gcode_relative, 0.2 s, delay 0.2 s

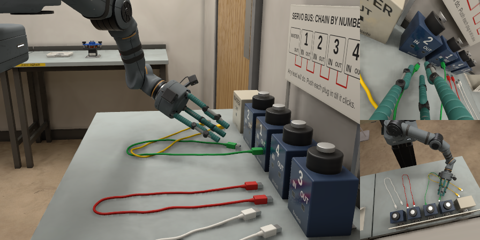R 606 290 843, 77 -45 -46, 40 -23 89, 36. Base. Camera 446 -684 1195, 5 95 -31, 100 -5 -1

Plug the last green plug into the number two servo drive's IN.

G91 G1 X5.3 Y-3.2 Z-7.3 A-0.2 B0.0 C0.1 S29.1
